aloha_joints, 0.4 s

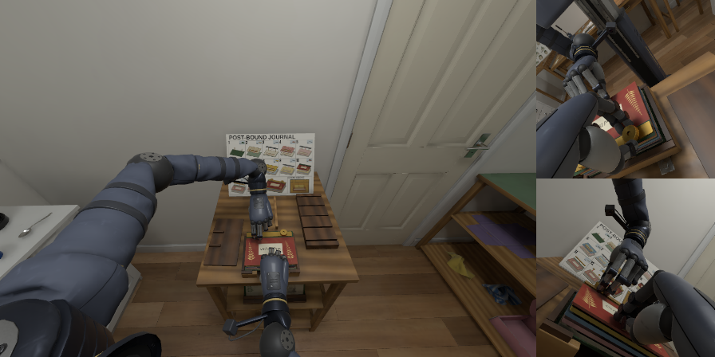R joints -12 0 -54 111 -68 -36 57, 399 121 77, 68 25 -69, 65 24 72, 0, tips 12 48 121, 22 48 125, 3 52 127, -13 46 121, -28 49 109. L joints 86 33 -110 72 130 -90 -124, 480 189 82, -7 -4 -100, 90 42 -8, 17, tips 18 -39 122, 23 -72 126, 6 -70 126, -10 -40 66, -21 -39 59. Torso joints 759. Base. Camera 132 29 631, 74 25 -63, 32 -95 0
[1.502, 0.577, -1.915, 1.248, 2.277, -1.566, -2.165, 0.18, 0.018, -0.039, 0.122, 0.023, -0.072, 0.126, 0.006, -0.070, 0.126, -0.010, -0.040, 0.066, -0.021, -0.039, 0.059, -0.209, -0.004, -0.939, 1.929, -1.194, -0.635, 0.991, 0.00, 0.012, 0.048, 0.121, 0.022, 0.048, 0.125, 0.003, 0.052, 0.127, -0.013, 0.046, 0.121, -0.028, 0.049, 0.109, 0.759, 0.000, 0.000, 0.000]

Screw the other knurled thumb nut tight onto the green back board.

[1.515, 0.446, -1.944, 1.226, 2.130, -1.743, -2.462, 0.03, 0.019, -0.070, 0.103, 0.020, -0.050, 0.120, 0.007, -0.070, 0.126, -0.010, -0.040, 0.066, -0.021, -0.039, 0.059, -0.210, -0.005, -0.938, 1.919, -1.198, -0.632, 0.998, 0.00, 0.015, 0.048, 0.121, 0.021, 0.045, 0.124, 0.004, 0.047, 0.125, -0.013, 0.046, 0.121, -0.028, 0.049, 0.109, 0.760, 0.000, 0.000, 0.000]
